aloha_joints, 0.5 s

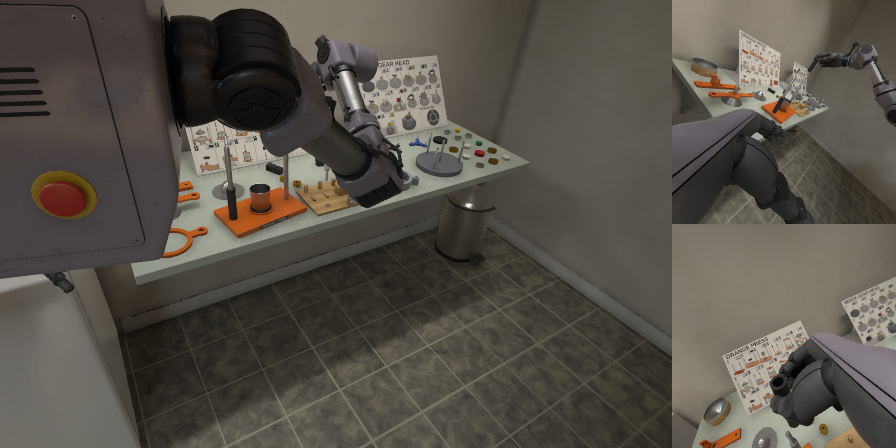R joints 25 40 97 63 -61 46, 634 -378 1130, 30 76 -58, 93 -36 1, 15, tips 15 30 124, 22 59 125, 5 61 125, -12 43 56, -28 39 51. L joints -35 11 138 70 -70 10, 226 74 951, -33 -84 -44, -94 34 6, 96, tips 15 12 123, 26 -105 124, 5 -106 125, -11 -40 66, -27 -37 60. Torso joints 598. Base. Camera -435 -183 1479, 77 -25 -58, -26 -96 6
[-0.609, 0.195, 2.406, 1.214, -1.229, 0.167, 1.00, 0.015, 0.012, 0.123, 0.026, -0.105, 0.124, 0.005, -0.106, 0.125, -0.011, -0.040, 0.066, -0.027, -0.037, 0.060, 0.438, 0.692, 1.689, 1.102, -1.060, 0.800, 0.16, 0.015, 0.030, 0.124, 0.022, 0.059, 0.125, 0.005, 0.061, 0.125, -0.012, 0.043, 0.056, -0.028, 0.039, 0.051, 0.598, 0.000, 0.000, 0.000]

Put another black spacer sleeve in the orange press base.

[-0.609, 0.194, 2.406, 1.213, -1.229, 0.167, 1.00, 0.015, 0.012, 0.123, 0.026, -0.105, 0.124, 0.005, -0.106, 0.125, -0.011, -0.040, 0.066, -0.027, -0.038, 0.060, 0.404, 0.698, 1.762, 1.101, -1.078, 0.851, 0.00, 0.017, 0.045, 0.119, 0.021, 0.052, 0.123, 0.005, 0.053, 0.121, -0.012, 0.042, 0.056, -0.027, 0.040, 0.051, 0.598, 0.000, 0.000, 0.000]
